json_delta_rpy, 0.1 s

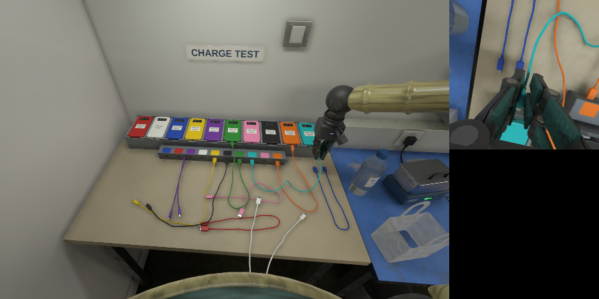R 633 -484 901, 0 -1 -100, 27 96 -1, 11. Base. Camera 130 -17 1495, 70 -14 -70, -19 -98 0

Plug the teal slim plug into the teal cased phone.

{"arm": {"position": {"x": 6.3, "y": -2.2, "z": -5.8}, "grip": 0.00}}
